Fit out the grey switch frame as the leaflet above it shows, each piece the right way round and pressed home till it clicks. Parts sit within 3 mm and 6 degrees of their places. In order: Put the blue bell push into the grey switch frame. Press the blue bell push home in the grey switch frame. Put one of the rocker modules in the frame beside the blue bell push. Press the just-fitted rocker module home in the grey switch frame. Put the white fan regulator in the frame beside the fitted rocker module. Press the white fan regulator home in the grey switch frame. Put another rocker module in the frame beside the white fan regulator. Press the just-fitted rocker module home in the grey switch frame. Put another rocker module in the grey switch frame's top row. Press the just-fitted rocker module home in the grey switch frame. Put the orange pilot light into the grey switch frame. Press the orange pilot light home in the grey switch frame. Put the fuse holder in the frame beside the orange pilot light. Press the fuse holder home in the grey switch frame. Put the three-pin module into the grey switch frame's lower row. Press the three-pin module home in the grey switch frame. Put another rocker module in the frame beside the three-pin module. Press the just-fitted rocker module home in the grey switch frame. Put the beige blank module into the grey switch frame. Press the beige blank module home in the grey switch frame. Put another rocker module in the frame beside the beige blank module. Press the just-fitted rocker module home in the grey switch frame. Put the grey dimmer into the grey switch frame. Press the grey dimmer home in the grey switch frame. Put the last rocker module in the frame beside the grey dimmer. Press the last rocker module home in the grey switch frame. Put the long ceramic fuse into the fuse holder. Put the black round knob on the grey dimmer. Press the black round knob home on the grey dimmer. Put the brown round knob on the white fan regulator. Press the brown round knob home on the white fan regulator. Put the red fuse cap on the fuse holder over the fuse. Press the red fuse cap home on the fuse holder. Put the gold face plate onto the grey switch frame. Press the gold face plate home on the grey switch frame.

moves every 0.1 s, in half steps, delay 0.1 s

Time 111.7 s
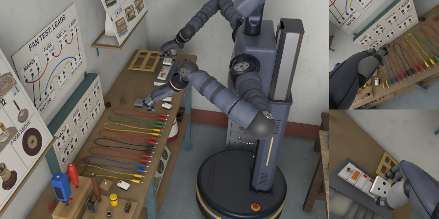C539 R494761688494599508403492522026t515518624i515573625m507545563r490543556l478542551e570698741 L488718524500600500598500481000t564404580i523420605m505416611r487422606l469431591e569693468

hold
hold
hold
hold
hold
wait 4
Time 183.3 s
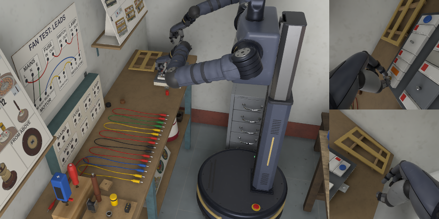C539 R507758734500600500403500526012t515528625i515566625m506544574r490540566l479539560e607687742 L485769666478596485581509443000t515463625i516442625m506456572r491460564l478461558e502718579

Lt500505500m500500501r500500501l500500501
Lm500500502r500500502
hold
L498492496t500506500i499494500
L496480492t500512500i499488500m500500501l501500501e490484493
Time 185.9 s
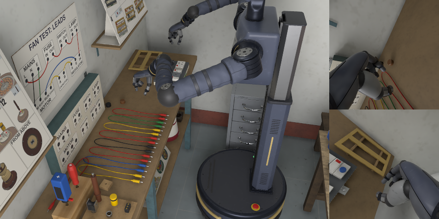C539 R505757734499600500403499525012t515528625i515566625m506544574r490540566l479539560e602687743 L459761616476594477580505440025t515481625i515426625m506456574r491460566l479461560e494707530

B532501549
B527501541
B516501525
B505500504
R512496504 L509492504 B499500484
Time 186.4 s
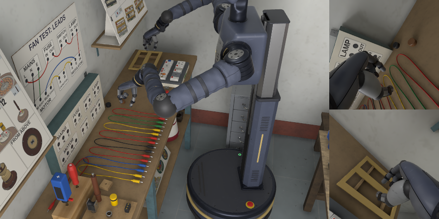C539 R467758717500600500400500508012t515528625i515566625m506544574r490540566l479539560e565687743 L442762593481595473589505454025t515481625i515426625m506456574r491460566l479461560e493707516

B499500468
R502502504 L499500504 B500500455
B500500444
L500502503 B500500436
R504498501 B500500432
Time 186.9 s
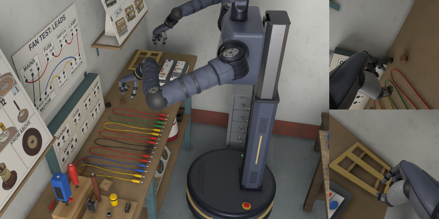C539 R485758732500600500402500521012t515528625i515566625m506544574r490540566l479539560e585687744 L442761612478594476582505443025t515481625i515426625m506456574r491460566l479461560e482707529

B500500431
B500500434
L498500499 B500500441
B500500451
B500500464
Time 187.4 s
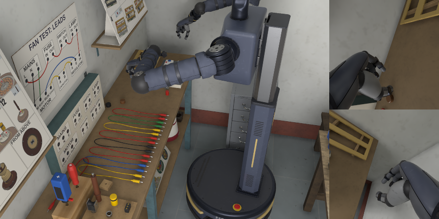C539 R517758751499600500410499543012t515528625i515566625m506544574r490540566l479539560e620687739 L449761645472594482566505425025t515481625i515426625m506456574r491460566l479461560e466708557

R498500499 L498500496 B500500478
hold
R497500498 L498500496
R497498498
hold
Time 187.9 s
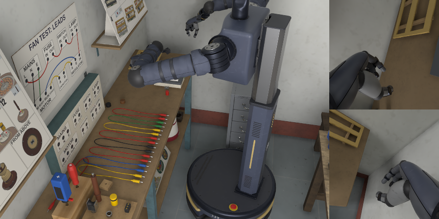C539 R532758757499600500415499552012t515528625i515566625m506544574r490540566l479539560e630687736 L453761657471594484559505419025t515481625i515426625m506456574r491460566l479461560e463707566

hold
L489498487
L474498474499500502500
L459498458497502500500
L445498443496502502500
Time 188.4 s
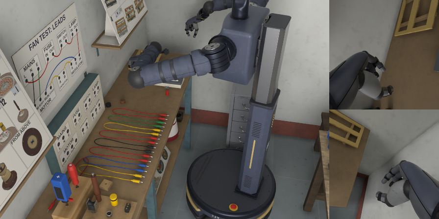C539 R531758757500600500414500552012t515528625i515566625m506544574r490540566l479539560e630687737 L450761654470594484559505419025t515481625i515426625m506456574r491460566l479461560e463707563

L436498432496502502500e501480434
L431500428494504501500e503476431
L429502427496504502500e507480436
L432506426496502502500
L431514428495502504500
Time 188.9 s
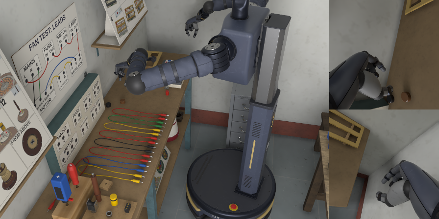C539 R531757757499600500414499552012t515528625i515566625m506544574r490540566l479539560e630687737 L434761638469593481557502418025t515481625i515426625m506456574r491460566l479461560e463702545

L433524432495502504500
L445542443496502502500
L458554455497502500500
L475550472
L490538490e502508501
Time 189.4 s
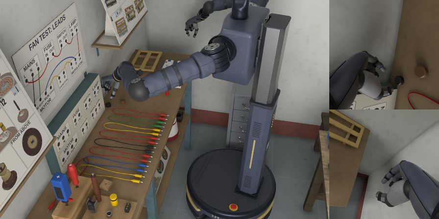C539 R531757757500600500414499552012t515528625i515566625m506544574r490540566l479539560e630687737 L416770619466592478555500416025t515481625i515426625m506456574r491460566l479461560e466703535

L498520499
L502506501
hold
hold
L500508500
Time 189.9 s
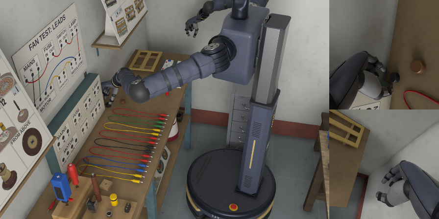C539 R531757757500600500414500552012t515528625i515566625m506544574r490540566l479539560e630687737 L415775618466591478555500416025t515481625i515426625m506456574r491460566l479461560e467704535

L500518500
L501524498
L501522498t501495500i500504500
L500516500t500487500i500512500
L500510500t500487500i500512500
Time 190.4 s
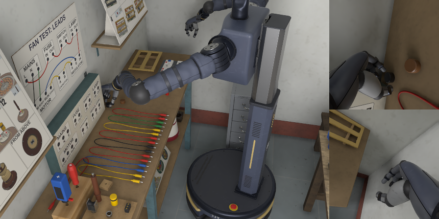C539 R531757757500600500414500552012t515528625i515566625m506544574r490540566l479539560e630687737 L415780618466591478555500416021t515478625i515428625m506456574r491460566l479461560e467707536

Lt500498499i500502499
Lt501494498i501506498m500500499l500500499
L500502500t502489496i502511496m500500497r500500497l500500497
Lt502485496i502514496
Lm500500497l501500497
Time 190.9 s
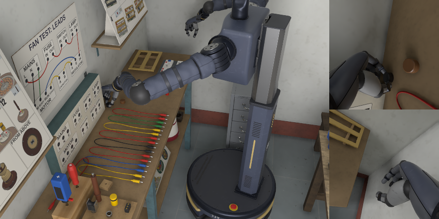C539 R531758757500600500414500552012t515528625i515566625m506544574r490540566l479539560e630687737 L415781618466591478555500416012t515472624i515434625m506456573r491460565l479461559e467707536

L500496500t501487497m500500497r499500497l501499497
L502482501m500500497
L505462504m500500497r500500497l500500498
L519442511500498500500m500500497r500499497l500500498
L538428522498496499500
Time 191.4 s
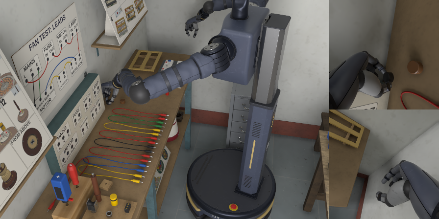C539 R531758757500600500414500552012t515528625i515566625m506544574r490540566l479539560e630687737 L416775618466591478555500417011t515471624i515434625m507456568r490460560l479461554e467706535

L562438537498492499500m500500497r500499497l500499498e489480519
L578454549500490500500
L589474554500488500500m500500497r500499498
L592488557500488500500
L592496557498488499500m500499498r499499499l500499499e489518573
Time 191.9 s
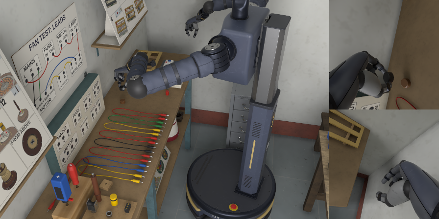C539 R531758757500600500414500552012t515528625i515566625m506544574r490540566l479539560e630687737 L436762630468592475562500422011t515471624i515434625m507456564r490458557l479460552e464703541

L592500557498488499500e492518580
L592500557500490500500e498522585
L595502556500490500500e503524591
L593500555500488500500
L592500557500488500500
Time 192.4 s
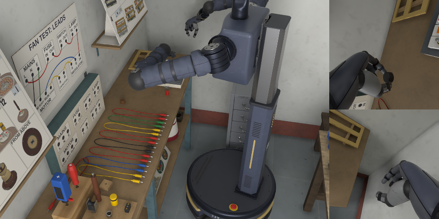C539 R531758757500600500414500552012t515528625i515566625m506544574r490540566l479539560e630687737 L462762646471592472570500429012t515471624i515434625m507455562r490458556l478459551e463709563

L592500557498488499500
L592500557498488499500
L592500557500490500500e542520599
L592502554500490500500e549518597
L589506552500490500500e554520589
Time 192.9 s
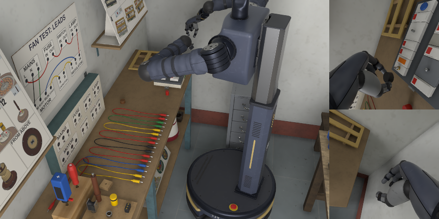C539 R531757757500600500414499552012t515528625i515566625m506544574r490540566l479539560e630687737 L488762661475592469578500437012t515471624i515434625m507455562r490458556l478459551e472717591

L579510547500490500500e553508580
L557514537500492500500e540498558
L536516521e527500534
L517510510501498498500e512502514
hold
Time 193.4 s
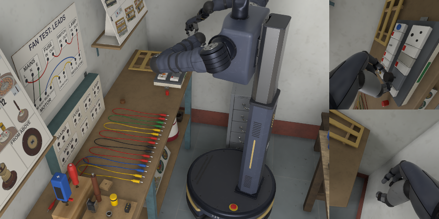C539 R531758757499600500414499552012t515528625i515566625m506544574r490540566l479539560e630687737 L505766671477592467582500443012t515471624i515434625m507455562r490458556l478459551e484719610

hold
hold
L501502498
L500506497
L498506496
L497504498
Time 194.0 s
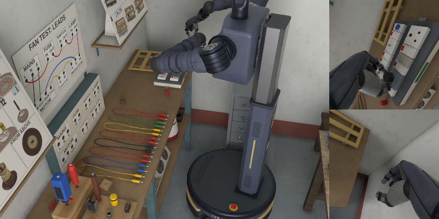C539 R531758757500600500414500552012t515528625i515566625m506544574r490540566l479539560e630687737 L505766671478592467582500443012t515471624i515434625m507455562r490458556l478459551e485719610

L497502498
L497504498
L498504499
L500506500t501490498i501509498r500499500
L500510500t501497499i500503499r500499500
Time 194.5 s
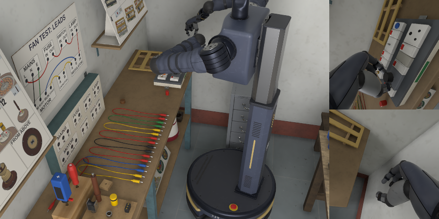C539 R531757757500600500414499552012t515528625i515566625m506544574r490540566l479539560e630687737 L504767670478592467582500443012t515471624i515434625m507455562r490458556l478459551e484720609

L500510500t501501500i500499500r500501500
Lt500502500i500498500r500501500
Lt500503500i500497500
Lt500503500i500496500
Lt500504500i500498500m500500501
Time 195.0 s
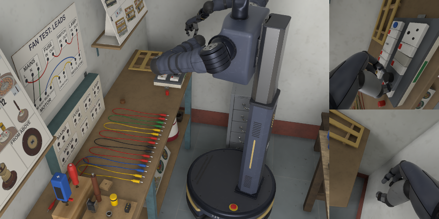C539 R531758757500600500414500552012t515528625i515566625m506544574r490540566l479539560e630687737 L504769670478592467582500443016t515474624i515432625m507455562r490458556l478459551e485721609

Li500498500m500501505r500502503l501502502
L498498499510490497500m500501506r500501506l500502505
L498498496520482492500m500500506r500501505l500501504
L498498496524478488500t500501500m500500506l500500503
L496498495524478488500i500499500m500500505r500500502l501500504
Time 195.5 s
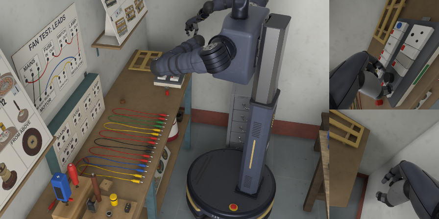C539 R531758757500600500414500552012t515528625i515566625m506544574r490540566l479539560e630687737 L504769671481594471585501447020t515478624i515429625m507456567r490460560l478461554e484722607

L498498496524478490500m500501504r500500502
L498498496524478490500r500500502l501501503
L498498496524478490500r500500502l500500502e496518475
L498498496523478489500r500500502l500500501
L500496497513488492500r500500502
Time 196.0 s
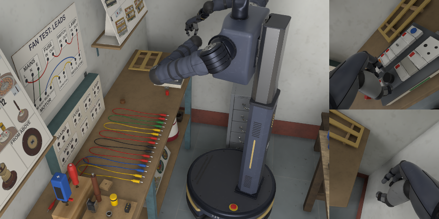C539 R531758757500600500414500552012t515528625i515566625m506544574r490540566l479539560e630687737 L504768670496600494595501469021t515478624i515428625m507457574r490460564l479461559e483728600

L500490500504496495500
L504482498499500494500e491482506
L511476495497500490500e483468510
L520482492496500485500e485472507
L527494490496500482500e490482503
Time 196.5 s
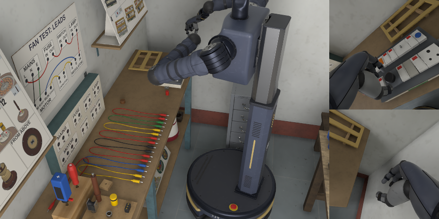C539 R531758757500600500414499552012t515528625i515566625m506544574r490540566l479539560e630687737 L505765670504600499597495475021t515478624i515428625m507457574r490460566l479461560e481726599

L519508491497500488500e492486501
L505516496e493488500
L498524499e493490500
L498532496i500499501e495496496
L501532496e500508493
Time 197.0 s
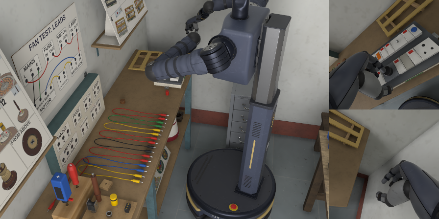C539 R531757757499600500414499552012t515528625i515566625m506544574r490540566l479539560e630687737 L509765668512599497596487475020t515478624i515429624m507457574r490460566l479461560e479722599

L502528497i500495503
Li499493503
hold
L505526496i499490503
L505512496i499489503e496492502
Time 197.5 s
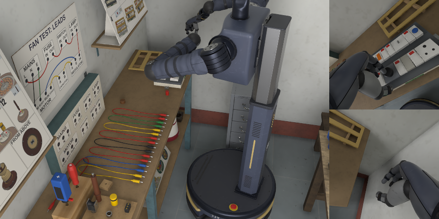C539 R531757756499600500414499552012t515528625i515566625m506544574r490540566l479539560e630687737 L509766668511599499596489475019t515478624i515433624m507457574r490460566l479461560e478721599

L502498494t500502500i500486503e488470506
L489492492i500487501e480460498
L472488485e473456486
L452486470500500500500i499497499e468466462
L435488460500500503500i500505499e464478440
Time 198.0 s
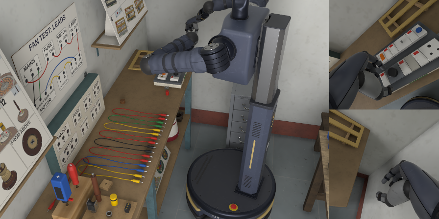C539 R531758757500600500414500552012t515528625i515566625m506544574r490540566l479539560e630687737 L506764666513599497596487475027t515480624i515419626m507457574r490460566l479461560e474713599

L421492453500500503500i500507499e465480428
L413496450499500504500e465480418
L413498450501500506500i500503500e472482416
L413500450e478480415
L414500448502500504500e483480414
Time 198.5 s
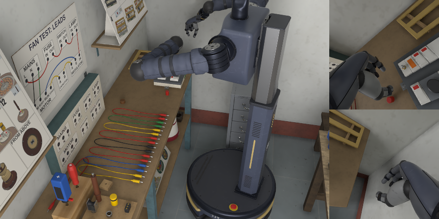C539 R531757757500600500414500552012t515528625i515566625m506544574r490540566l479539560e630687737 L482762652509600497596491475025t515481624i515425625m507457574r490460566l479461560e464707579

L414500448501500506500e489486416
L413500450501500506500e497494419
L413500450501500506500
L411502448501500506500
L413502450502500504500
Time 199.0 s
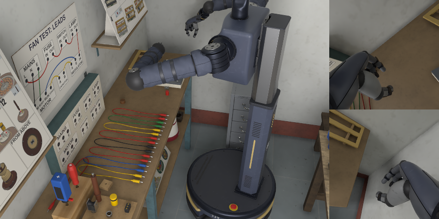C539 R531757757500600500414500552012t515528625i515566625m506544574r490540566l479539560e630687737 L458762638504600498597495474024t515481624i515426626m507457574r490460566l479461560e462704556

L416510449502500504500
L417520450501500506500e509492450
L427534457501500506500
L443546466
L466548478
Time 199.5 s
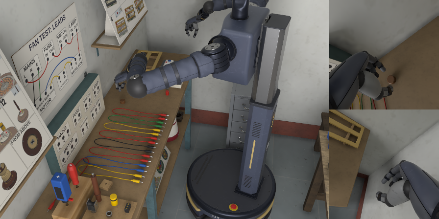C539 R531757757500600500414500552012t515528625i515566625m506544574r490540566l479539560e630687737 L435768626501600499597499474024t515481624i515426626m507457574r490460566l479461560e464702541

L486538492
L497520498
L500506500
hold
hold
L502510501502500501500
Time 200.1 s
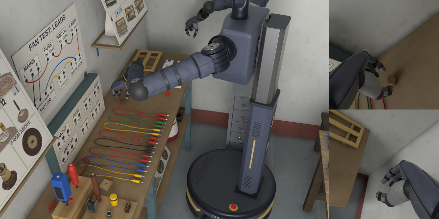C539 R531757757500600500414499552012t515528625i515566625m506544574r490540566l479539560e630687737 L432775624500600499597500474024t515481624i515426626m507457574r490460566l479461560e466705539

L503520502
L503524502
L502522501t500497500i500505500
L500516500t500489500i500513500
L500510500t500489500
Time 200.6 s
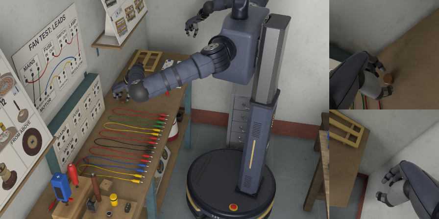C539 R531757757500600500414500552012t515528625i515566625m506544574r490540566l479539560e630687737 L432779624500600500597500474024t515481624i515426626m507457574r490460566l479461560e466708540

Lt500489500i500507500
Lt501499500i501504499
Lt501494498i502510497m500500499r500500499l500500499
Lt501489496i502516495m500500497r500500497l501500497
Li502513496
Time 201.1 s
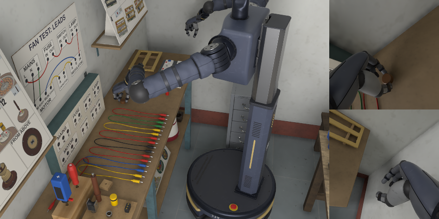C539 R531758757500600500414499552012t515528625i515566625m506544574r490540566l479539560e630687737 L433781624500600500597500474013t515474625i515436626m507457573r490460565l478461559e466708540

L501498498t501492498i501507498m500500497r500500497
L502484501m500500497r500500497l501500497e496484499
L504466505m500500497
L516446519m500500497r500500497
L531436535m500500497r500499497l500500498
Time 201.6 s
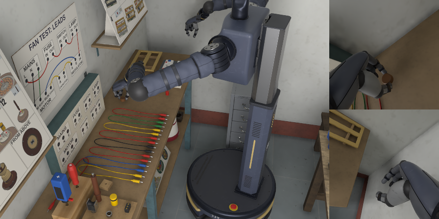C539 R531757757500600500414500552012t515528625i515566625m506544574r490540566l479539560e630687737 L433776625500600500597500474013t515474624i515436625m507456568r490460561l479461555e465706540

L546444556
L560462570i501508498m500500497r500499498l500499498
L565478577t500491498i501509498r500499498e488502578
L568490581m500499498e493506589
L568496581m500499498r499499499l500499499e499512590
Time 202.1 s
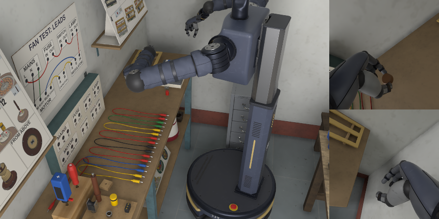C539 R531758757500600500414500552012t515528625i515566625m506544574r490540566l479539560e630687737 L448764642500600500597500474013t515474624i515436626m507456564r490459557l479460552e462704553

L569500579t501491498r499499499e506516591
L569500579e512514593
L569500579e518512594
L569502579e525512595
L568502581e531510594
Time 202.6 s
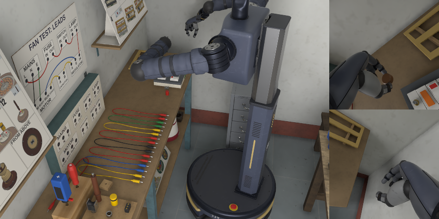C539 R531757757500600500414499552012t515528625i515566625m506544574r490540566l479539560e630687737 L466764663500600500597500474013t515474624i515436626m507455563r490458556l478459551e465708579

L568500581
L567500578
L565500574
L560504568
L544506552e539500555
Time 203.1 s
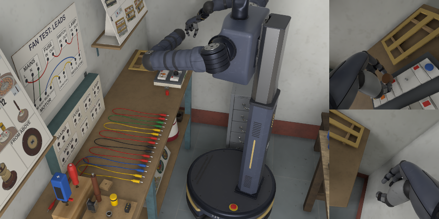C539 R531758757500600500414500552012t515528625i515566625m506544574r490540566l479539560e630687737 L485765685500600500597500474013t515474624i515436626m507455563r490458556l478459551e476711604

L528506533502500501500
L512502514t501490498i502510497r500499499l500499499
L503502502
Li501510497
hold
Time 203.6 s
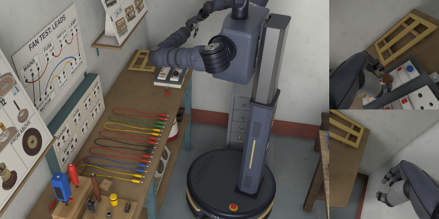C539 R531757757500600500414500552012t515528625i515566625m506544574r490540566l479539560e630687737 L492766693499600500597501474013t515474624i516436625m507455563r490457556l478458551e483711613

Lt500493499i500505499r500500501l500500501
L499502502m500500501
L499504502m500500502r500500502l501501501
L499504502i501507498l501501501
L498504499
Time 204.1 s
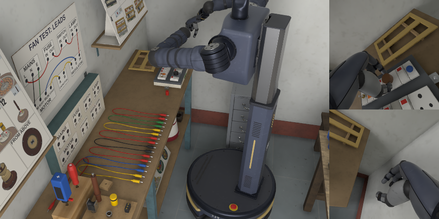C539 R531758757500600500414500552012t515528625i515566625m506544574r490540566l479539560e630687737 L491767693499600500597501474013t515474625i515435626m507456564r490457557l478459552e483712613

hold
L498504499
L498506499
L500508500t501495499i501505499
L500510500t500498500i500501500
